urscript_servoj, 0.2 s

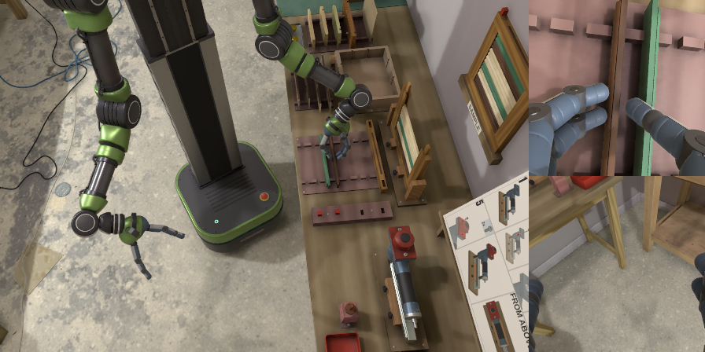R joints 43 6 74 62 -106 7, 516 -347 186, 74 37 -56, 41 -91 -6, 126, tips 0 -75 146, 12 74 147, -12 74 147. L joints 40 3 64 39 -102 12, 413 328 45, 38 -26 -89, -42 -90 8, 15, tips 0 16 145, 12 -15 146, -12 -15 146. Torso joints 841. Base. Camera 1074 -216 1395, -46 18 -87, 48 88 -7
servoj([0.7424, 0.0964, 1.2912, 1.0787, -1.8561, 0.1156]) # right
rq_move(0) # right
set_thumb([0.000, -0.075, 0.146]) # right
set_index([0.012, 0.074, 0.147]) # right
set_middle([-0.012, 0.074, 0.147]) # right
servoj([0.6937, 0.0549, 1.1174, 0.6768, -1.7722, 0.2095]) # left
rq_move(226) # left
set_thumb([0.000, 0.016, 0.145]) # left
set_index([0.012, -0.015, 0.146]) # left
set_middle([-0.012, -0.015, 0.146]) # left
set_torso([0.841])
set_base([0.000, 0.000, 0.0000])

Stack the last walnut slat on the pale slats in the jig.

servoj([0.6922, 0.0791, 1.0344, 0.6703, -1.7176, 0.1663]) # left
rq_move(235) # left
set_thumb([0.000, 0.012, 0.144]) # left
set_index([0.012, -0.013, 0.145]) # left
set_middle([-0.012, -0.013, 0.145]) # left
set_base([0.000, 0.000, -0.0001])
